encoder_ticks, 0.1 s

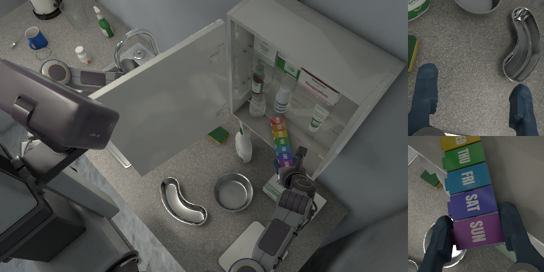R joints 102 42 72 64 38 -31 77, 579 -221 351, 45 58 -68, 79 -61 0, 44. L joints 117 47 28 97 7 -37 66, 413 198 249, 5 -68 -73, -100 -7 0, 72. Torso joints 737. Base. Camera 222 -367 1303, 23 37 -90, 74 -67 -9
3205,2527,2864,2779,2476,1697,2928,44,3375,2586,2370,3149,2130,1624,2803,72,737,0,0,2048

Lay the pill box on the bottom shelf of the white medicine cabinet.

3192,2525,2865,2771,2463,1697,2925,34,3375,2586,2370,3149,2130,1624,2803,72,737,0,0,2048
